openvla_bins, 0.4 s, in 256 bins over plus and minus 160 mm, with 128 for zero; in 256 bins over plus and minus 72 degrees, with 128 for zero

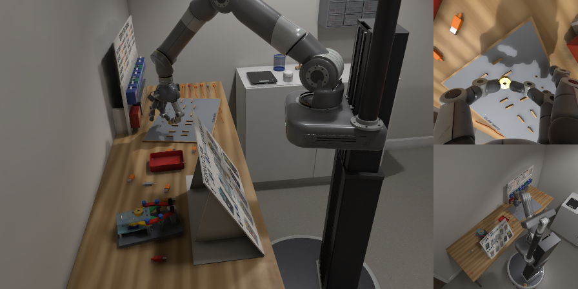R -202 -104 1574, 4 87 49, -74 -31 60, 16, tips 0 -22 158, 30 95 176, 0 17 161, -30 96 176. Base. Camera 1611, -4 -87 -50

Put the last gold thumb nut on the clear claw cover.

123 161 58 128 116 121 2 128 128 128 128 128 128 128 128 128 128 128 128 128 128 128
